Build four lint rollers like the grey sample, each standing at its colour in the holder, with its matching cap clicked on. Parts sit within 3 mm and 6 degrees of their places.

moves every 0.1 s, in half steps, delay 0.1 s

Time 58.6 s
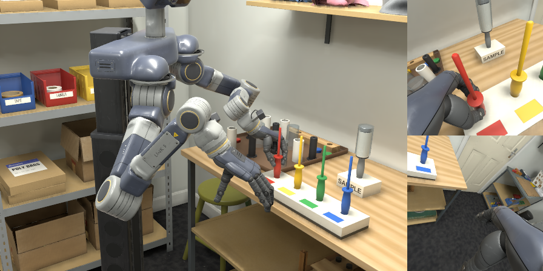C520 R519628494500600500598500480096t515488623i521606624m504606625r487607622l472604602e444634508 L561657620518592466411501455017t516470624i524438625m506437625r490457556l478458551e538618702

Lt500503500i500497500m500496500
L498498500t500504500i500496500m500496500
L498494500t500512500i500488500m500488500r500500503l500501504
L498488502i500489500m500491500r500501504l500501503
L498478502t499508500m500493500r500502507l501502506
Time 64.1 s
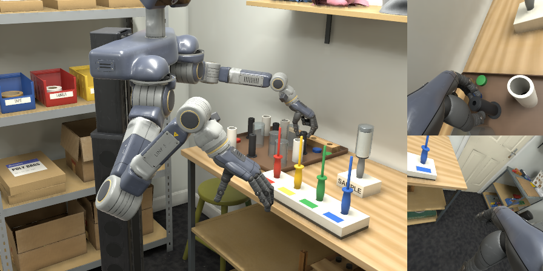C520 R519628494500600500598500480096t515488623i521606624m504606625r487607622l472604602e444634508 L600660700500600500403500523026t515474624i523434625m506432625r490460566l479461560e502604736

L498502500t500500499i500505500m500504500
Lt500499500i500501500m500499500
Lt501491498i500503499m500502499r500500499l500499499
Lt502482496i499506498m500505498r500500497l501500497
Lt502478494i499509497m499509497
L498500500t502481494i498510497r500500497l501500497
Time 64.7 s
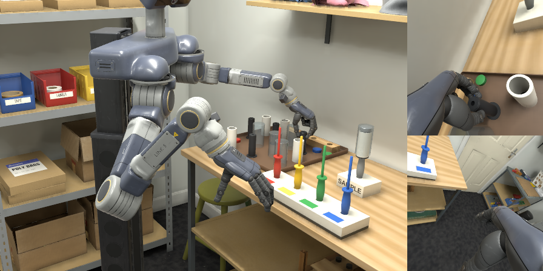C520 R519628494500600500598500480096t515488623i521606624m504606625r487607622l472604602e444634508 L600660699500600500403500523021t515472624i524437626m506434625r490460565l479461559e502605735

Lt501481494i498511496m499510496r500500497l501500497
L498502500
Lr500500497l500500498
Lr500500497l500500498
hold
Lr499499498l500499498
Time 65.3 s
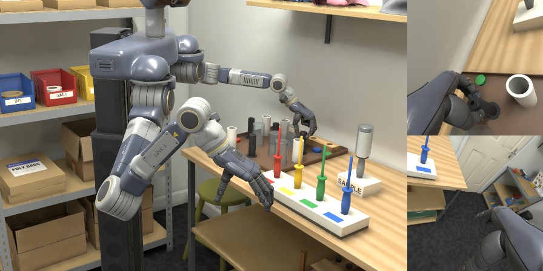C520 R519628494500600500598500480096t515488623i521606624m504606625r487607622l472604602e444634508 L600660699500600500403500523019t515471624i524438625m505435625r491460559l479461554e502605735

L498490500
L498468500
L498440496r500499499l500499499
L497414490e509452507
L498404474e516444505
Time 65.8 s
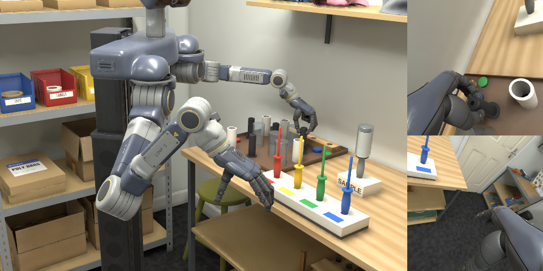C520 R519628494500600500598501480096t515488623i521606624m504606625r487607622l472604602e444634508 L600654699500600500403500523019t515471624i524438625m505435625r490459557l479460552e502602736

L498406450r500499499l500499499e528444498
L501420430e537452491
L500434418e547454485
L499446408
L499452402
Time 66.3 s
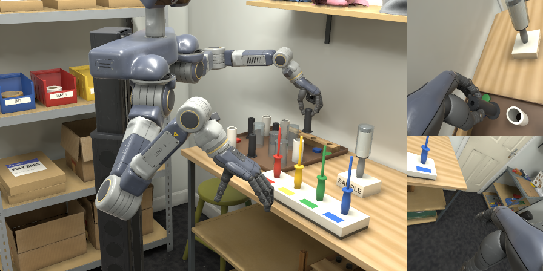C520 R519628494500600500598500480096t515488623i521606624m504606625r487607622l472604602e444634508 L600631684500600500403500523019t515471624i524438625m505435625r490458556l478458551e510587735

L499458400e562466465
L499464400e561462460
L501470398e565466451
L499474396e566472443
L499472396e564472437
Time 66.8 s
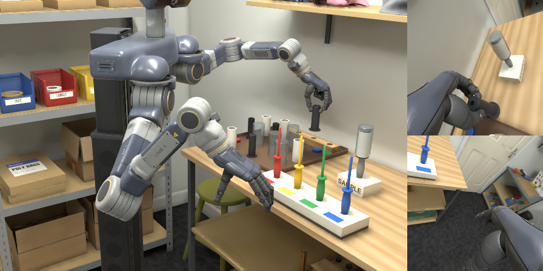C520 R519628494500600500598500480096t515488623i521606624m504606625r487607622l472604602e444634507 L600620656500600500403500523019t515471624i524438625m505435625r490458556l478458551e527578725

L499474398e561472429
L499476398e557476426
L501474396e554478418
L501474396e548482416
L499474398e542482411
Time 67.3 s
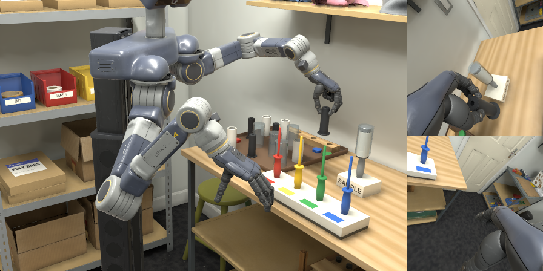C520 R519628494500600500598501480096t515488623i521606624m504606625r487607622l472604602e444634508 L601613627500600500403500523019t515471624i524438625m505435625r490458556l478458551e543570705

L499474398e535482407
L499474396e529484404
L499476398e523486398
L499474398e515490397
L499474398e507492395
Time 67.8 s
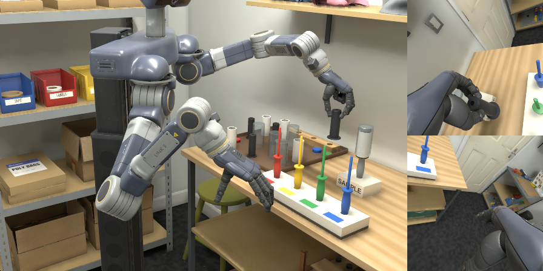C520 R519628494500600500598501480096t515488623i521606624m504606625r487607622l472604602e444634508 L601606597500600500403500523019t515471624i524438625m505435625r490458556l478458551e552565679

L499474398e498494392
L499474400e490496390
L499474402e480496387
L500482412
L499494428
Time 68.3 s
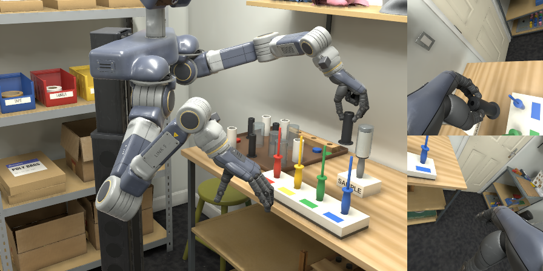C520 R519628494500600500598501480096t515488623i521606624m504606625r487607622l472604602e444634508 L601600568499600501403499523019t515471624i524438625m505435625r490458556l478458551e550563648

L499508452
L501518480
L500520498
hold
L498500502
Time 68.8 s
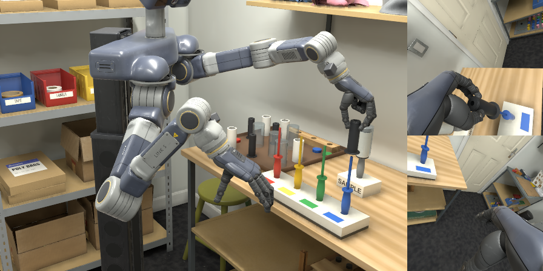C520 R519628494500600501598501480096t515488623i521606624m504606625r487607622l472604602e444634508 L602602556500600501403500523019t515471624i524438625m505435625r490458556l478458551e547566635

hold
hold
hold
L498498506
L499496508
